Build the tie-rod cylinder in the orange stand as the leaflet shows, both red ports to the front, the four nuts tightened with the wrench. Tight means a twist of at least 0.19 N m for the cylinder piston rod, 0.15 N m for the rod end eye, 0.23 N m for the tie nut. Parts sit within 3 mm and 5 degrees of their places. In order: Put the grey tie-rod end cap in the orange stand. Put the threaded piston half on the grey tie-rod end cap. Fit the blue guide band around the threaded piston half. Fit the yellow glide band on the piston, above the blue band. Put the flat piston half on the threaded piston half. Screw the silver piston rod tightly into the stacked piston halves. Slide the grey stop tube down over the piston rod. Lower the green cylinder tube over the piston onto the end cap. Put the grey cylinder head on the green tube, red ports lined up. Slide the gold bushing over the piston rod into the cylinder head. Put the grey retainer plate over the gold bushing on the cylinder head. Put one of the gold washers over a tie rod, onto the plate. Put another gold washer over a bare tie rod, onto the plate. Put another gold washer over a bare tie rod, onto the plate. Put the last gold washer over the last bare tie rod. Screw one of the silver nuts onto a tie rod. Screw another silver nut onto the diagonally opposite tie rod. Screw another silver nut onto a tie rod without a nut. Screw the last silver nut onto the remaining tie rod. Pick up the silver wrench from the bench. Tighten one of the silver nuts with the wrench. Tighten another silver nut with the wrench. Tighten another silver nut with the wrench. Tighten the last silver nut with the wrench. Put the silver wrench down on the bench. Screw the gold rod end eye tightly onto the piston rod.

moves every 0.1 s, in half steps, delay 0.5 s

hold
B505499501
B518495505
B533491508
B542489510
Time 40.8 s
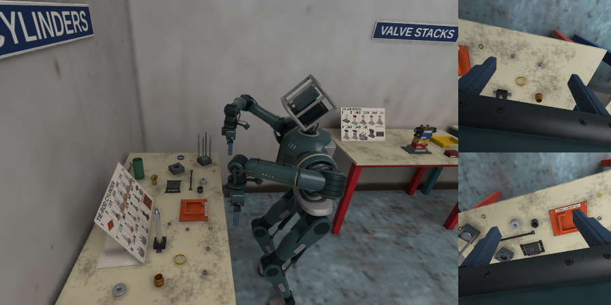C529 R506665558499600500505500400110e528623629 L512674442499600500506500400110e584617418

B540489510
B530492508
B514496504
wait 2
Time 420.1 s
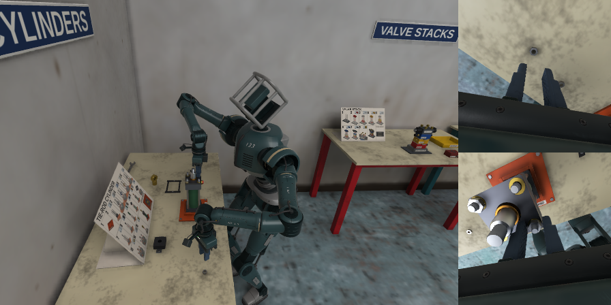C529 R468690531499600500506500600025e444617599 L484719428500600500440500580025e559660420

R453504594 L502532499500432500500
R452506592 L502532499499436498500
R450508593e535546594 L500534500500456500500
R451506594 L500534500500476500500
R451506594 L502520499
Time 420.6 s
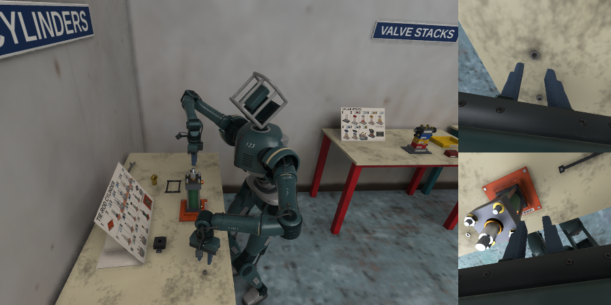C529 R458681549499600500506500600025e447620623 L485728428500600500403500524033e559664420

R451506594 L500506500
R450506593
R451506590 L500500500500500500500
R457506579
R467504561
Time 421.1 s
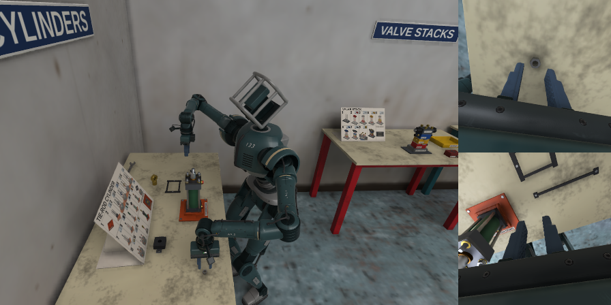C529 R445683575499600500506501600025e457634649 L485736428500600500401500489033e559668421

R482502534
hold
R498500501
hold
L500500500500496500500
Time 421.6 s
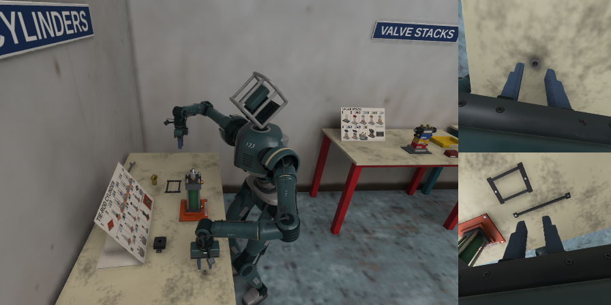C529 R433684597499600499506501600025e468648661 L485736428500600500401500489033e559668421

L500506500500478500500
L500510500498460501500
L499512498498450501500
L499514498499444498500
L499516498499444498500e492502501
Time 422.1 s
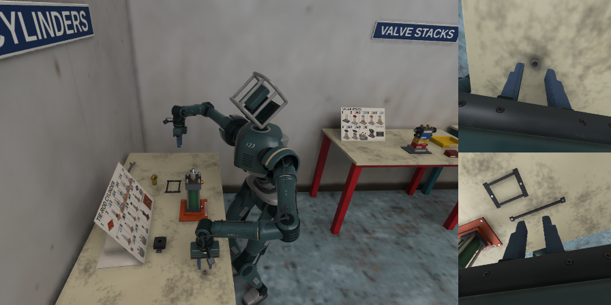C529 R432685598499600500506500600025e468648662 L485736428500600500401500488033e559668421

L500518500500452500500
L500524500500470500500
L500528500
L500520500
hold
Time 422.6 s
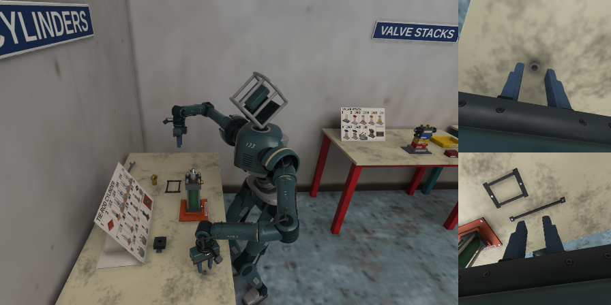C529 R432685598499600500506500600025e468648662 L485740428501600500417500444033e558669421

hold
hold
L500504500500500500497
hold
L503504501500502500497
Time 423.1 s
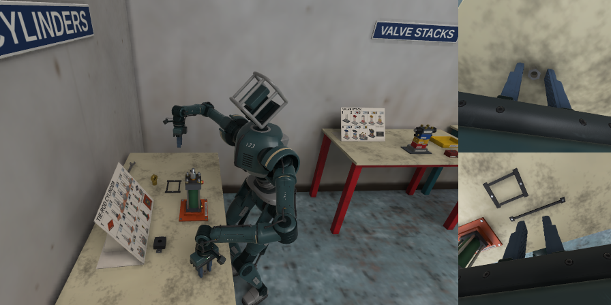C529 R432685598499600500506500600025e468648662 L485744428501600500425500434033e557671422

hold
L503504501501500497497
hold
L500504500500500500497
hold
L503504501500502500497
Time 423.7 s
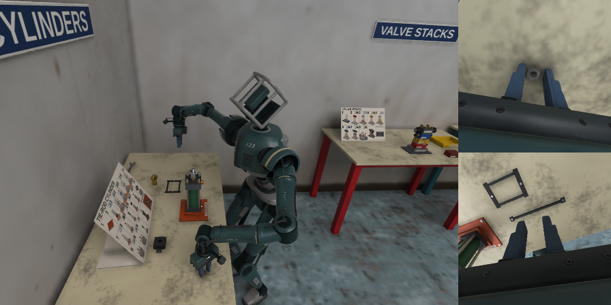C529 R432685598499600500506500600025e468648662 L485744427500600499425499434027e558671422

hold
L503504501501500497497
hold
hold
hold
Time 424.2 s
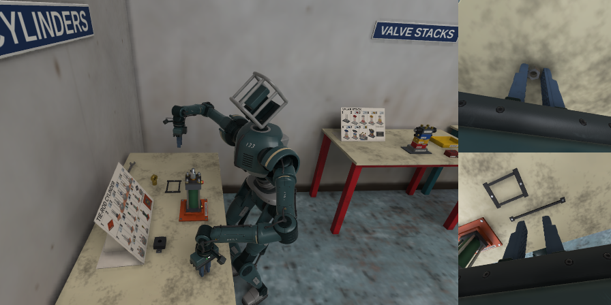C529 R432685598499600500506500600025e468648662 L485744428500600499425499434018e558671422

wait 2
L500480506500490500500
L499454518500478500500
L492436538500460500500
L489434561499446498500
L485438572499440498500
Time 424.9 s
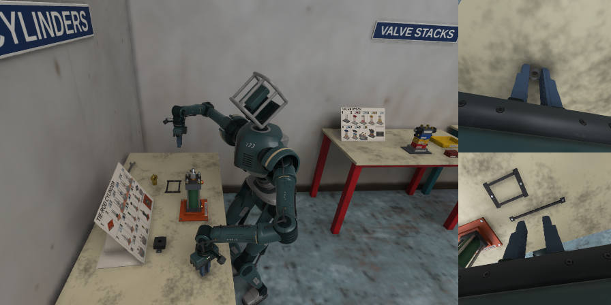C529 R432685598499600500506500600025e468648662 L485744428500600500425500434016e557671422

L488444574500438500500e468484502
L489446576500438500500e465484504
L489446576502438499500
L485446578502438499500
L487448577499438498500
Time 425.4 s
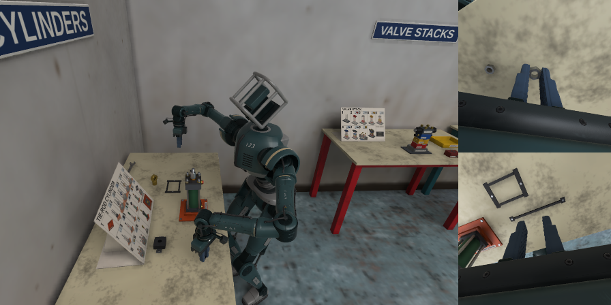C529 R432685598499600500506500600025e468648662 L483729440501600499457500410016e555668422

L487448577499438498500
L487446577500438500500
L487446577500436500500
L487446577500436500500
L486446580500436500500e437462531
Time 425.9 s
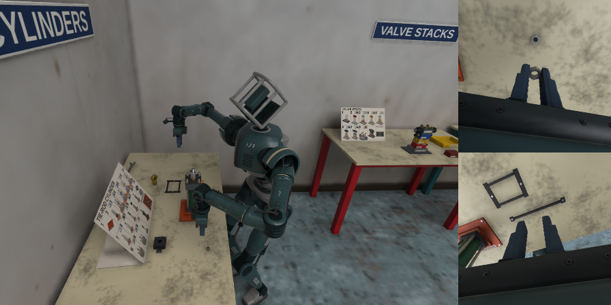C529 R432685598499600500506500600025e468648662 L479714461501600500515499401016e543665424

L486446580500436500500e441444531
L486444580500434500500e443434539
L487444582500434500500e445434545
L485444584500432500500e444442554
L486446586502432499500e449446558
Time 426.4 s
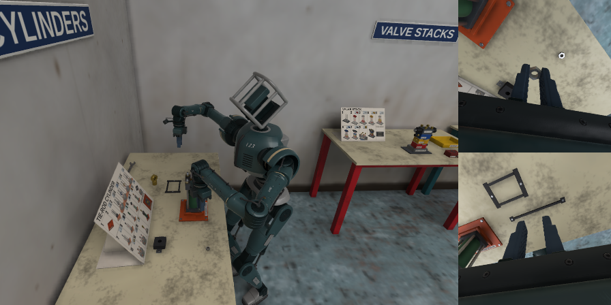C529 R432685598499600500506500600025e468648662 L475700481500600500563500423016e530662429

L487456583502436499500e458436561
L488472574500442500500e469444554
L492502547500462500500
L495526519501482502500
L497522503
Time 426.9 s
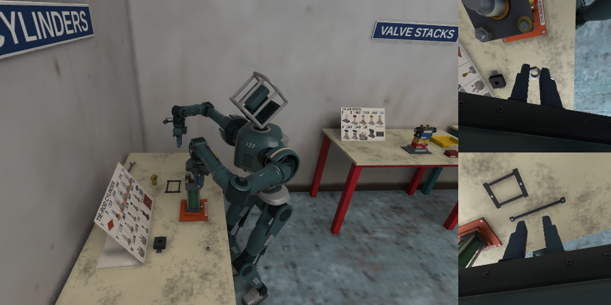C529 R432685598499600500506500600025e468648662 L471685504501600500597499475016e514645441

L500508500
hold
hold
L504506498
L508512499
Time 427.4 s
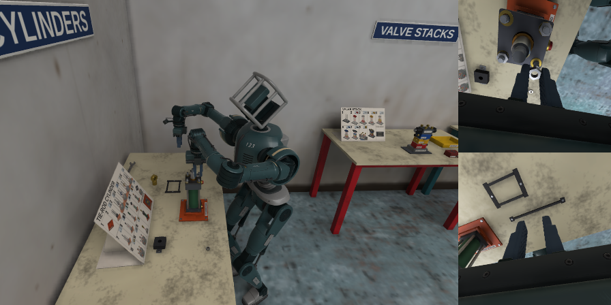C529 R432685598499600500506500600025e468648662 L469683517500600500599500512016e506636452

hold
hold
L500500500
hold
L500502500
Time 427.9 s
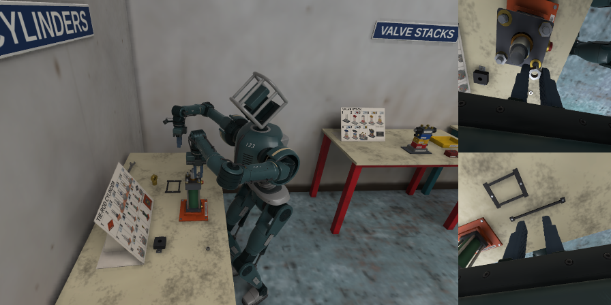C529 R432685598499600500506500600025e468648662 L470685517500600500599500511016e506637451

L498506501
L498510501
L500510500
L500512500
L500516500
L500520500
L500514500
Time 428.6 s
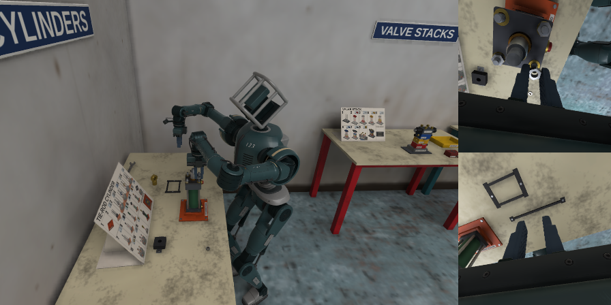C529 R432685598499600500506500600025e468648662 L470686517500600500599500511016e506638451

L500506500
hold
hold
L500506500500548500500
L500506500500598500500
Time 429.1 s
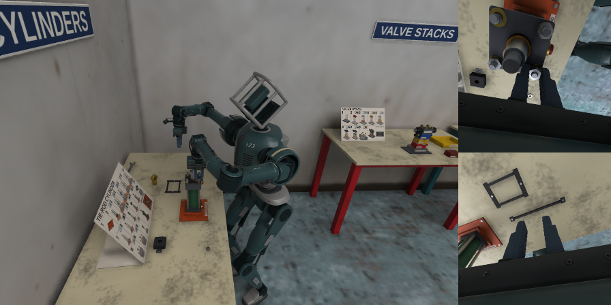C529 R432685598499600500506500600025e468648662 L470690517500600500599500511017e506640451

L500506500500616500500
L500506500500618500500e496514502
L500506500500618500500
L500506500500618500500
L500506500500618500500
L500506500499618498500e499510498
L500506500499618498500
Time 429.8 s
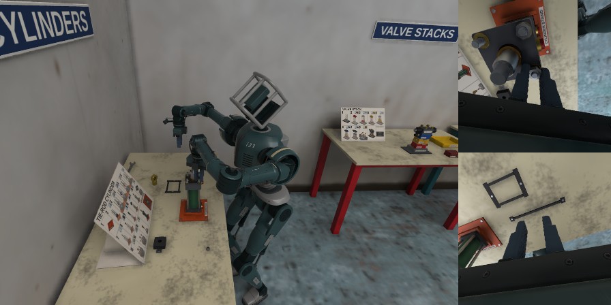C529 R432685598499600500506500600025e468648662 L470690517500600500584500446016e505643451

L500506500500618500500
L500506500502618499500
L499506498499618498500
L500506500499618498500e498510501
L500506500500618500500
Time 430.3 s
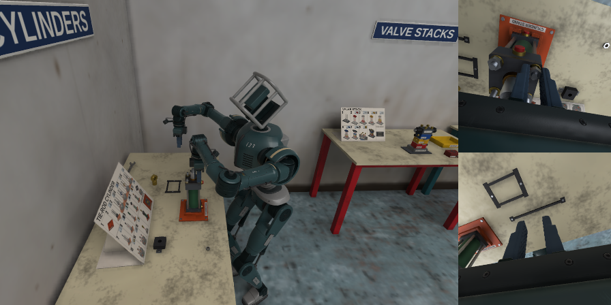C529 R432685598499600500506500600025e468648662 L470690517500600499489499401016e504646451

L500506500500618500500
L500506500499618498500
L500506500501618497500e503494497
L500506500502618499500e505480496
L500506500500616500500
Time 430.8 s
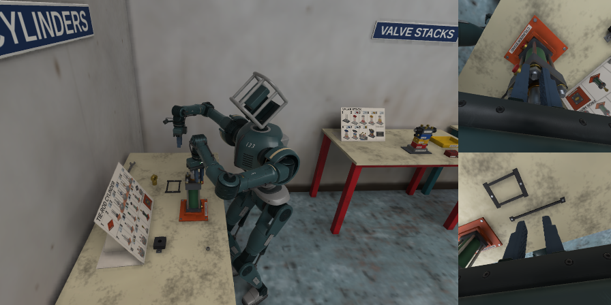C529 R432684598499600500506500600025e468648662 L470690517499600499406499465016e504649451

L500506500500616500500e501504497
L498506501500618500500
L500506500500618500500
L500506500500618500500
L500506500499618498500
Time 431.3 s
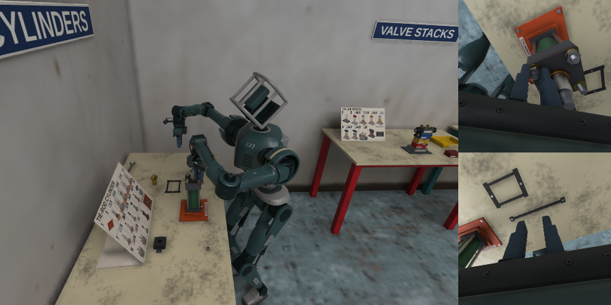C529 R432685598499600500506500600025e468649662 L470690517499600500420500560016e504648451

L500506500499618498500e497506503
L500506500502610499500
L500506500502568499500
L500506500500524500500
hold
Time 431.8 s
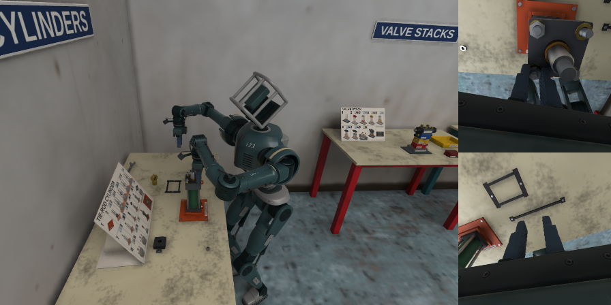C529 R432685598499600500506500600025e468648662 L470690517499600500518500598016e504650451

hold
L500506500499500498507
hold
hold
L500498500
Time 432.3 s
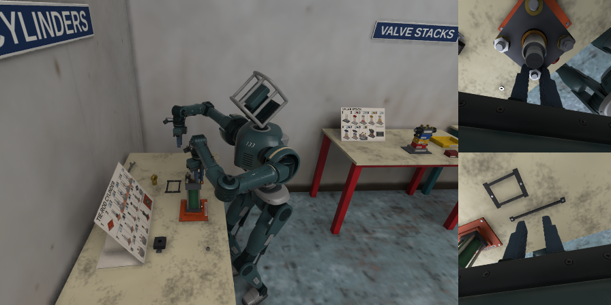C529 R432685598499600500506500600025e468648662 L470690517499600500580501560016e504651451

L500498500501474502500
L497498499501428502500
L497500499500396500500e503490497
L500500500500388500500
L499498498500386500500
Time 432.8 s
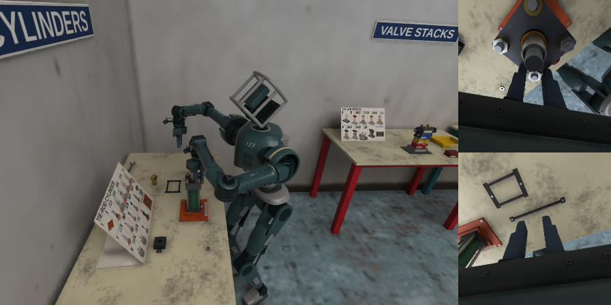C529 R432685598499600500506500600025e468648662 L470691517500600500580500560023e503651451

L499498498500384500500
L499500498500384500500e502488499
L502500499500386500500
L500500500500386500500
L500500500499386498500
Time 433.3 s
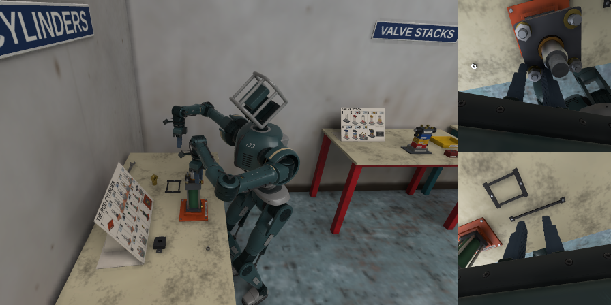C529 R432685598499600500506500600025e468648662 L470690517499600500514500599023e504649451

L502500499499386498500e501484502
L502500499498386501500
L500498500498384501500
L501500502500384500500
L501500502500386500500
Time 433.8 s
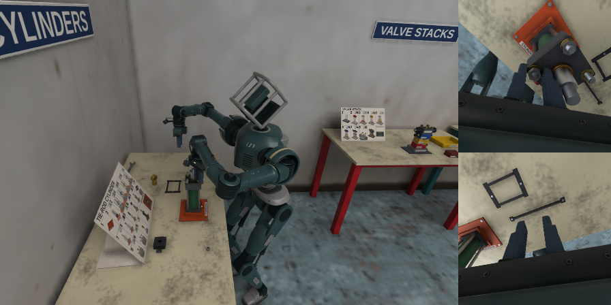C529 R432685598499600500506500600025e468649662 L470690516499600500418499558023e504647451

L502500499500386500500e503482501
L502498499500386500500
L501498502500386500500
L501500502500386500500
L501500502500384500500e504480500
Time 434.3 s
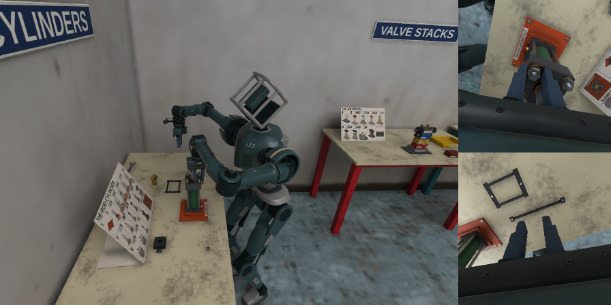C529 R432685598499600500506500600025e468648662 L470690517500600499407500464023e505644451

L500500500500384500500
L498498501500386500500
L498500501500386500500
L498500501500386500500
L500498500500412500500e503482503
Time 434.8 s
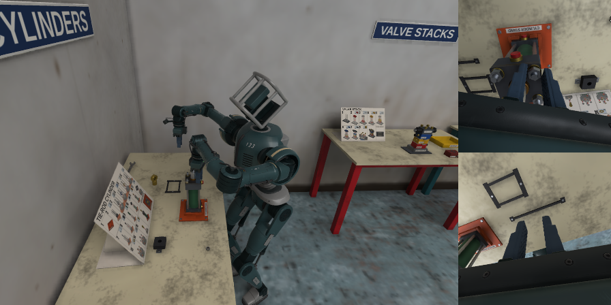C529 R432685598499600500506500600025e468648662 L470690517500600500500500400023e506639451

L500498500500458500500
L500500500
L500502500500498500500
hold
hold
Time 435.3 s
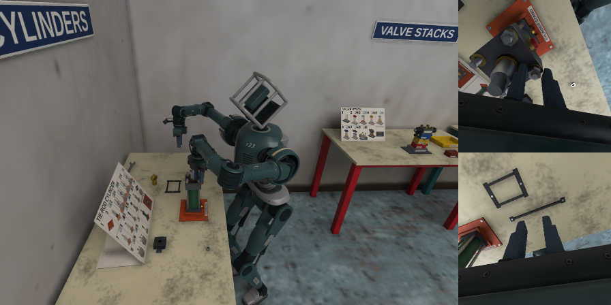C529 R432685598499600500506500600025e468648662 L470690517500600500587500451023e507635451

L500500500500502500497
hold
hold
L500500500500500500497
hold
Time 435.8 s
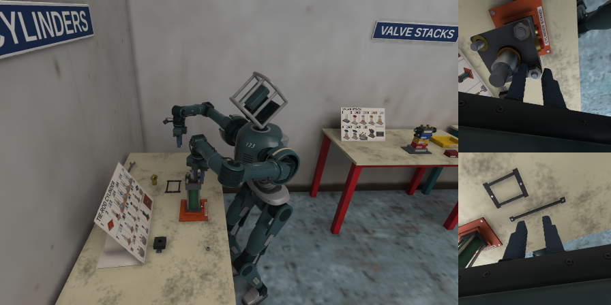C529 R432685598499600500506500600025e468648662 L470690517500600500592500461023e507634451

L500500500500500500497
hold
hold
L500500500500526500500
L500500500500572500500
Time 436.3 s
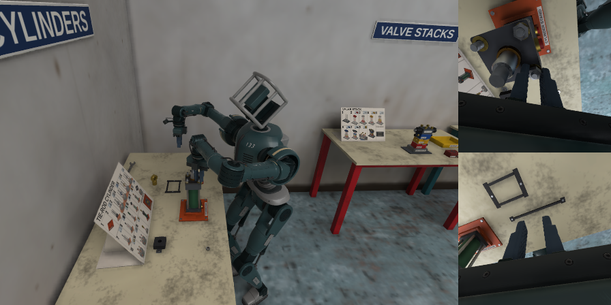C529 R432685598499600500506500600025e468648662 L470690517500600500592500461017e507634451

L500500500500604500500
L502500499500614500500e497514499
L502500499500616500500
L502500499500616500500
L502500499500616500500
L502500499499616498500e497512499
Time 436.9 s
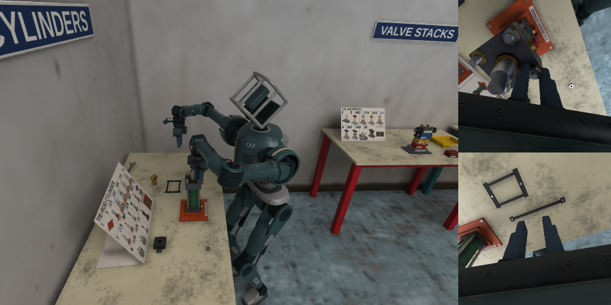C529 R432685598499600500506500600025e468648662 L470690517500600500564500423016e506637451

L501500497499616498500
L499500498500614500500
L499500498500614500500
L499500498500616500500e498510501
L499500498500616500500
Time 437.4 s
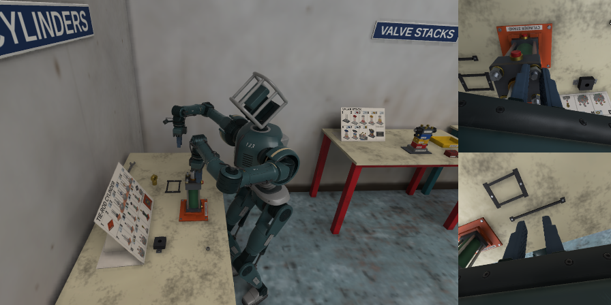C529 R432685598499600500506500600025e468648662 L470690517500600499461499408016e505641451

L499500498500614500500
L499500498499614498500e498508501
L499500498500616500500
L497500499500616500500
L497500499500614500500
